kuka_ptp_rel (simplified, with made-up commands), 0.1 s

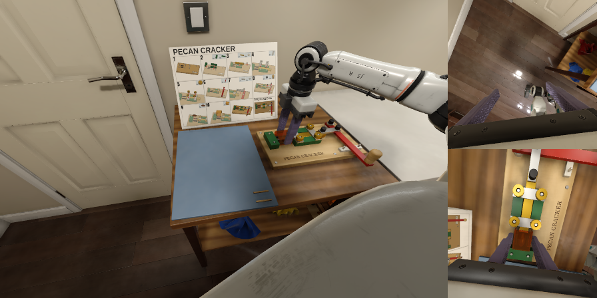R joints 78 76 -75 97 -92 94 -51, 429 -453 47, 0 0 -100, -95 32 0, 51. L joints 145 73 -123 118 113 -102 62, 347 349 190, 0 0 -100, 33 -94 0, 128. Torso joints 325. Base. Head -29 46. Camera 140 -40 446, 61 -34 -72, -49 -87 0

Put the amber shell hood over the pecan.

R: PTP_REL {A1 0.59, A2 -0.04, A3 0.46, A4 -0.04, A5 0.25, A6 1.01, A7 0.00}
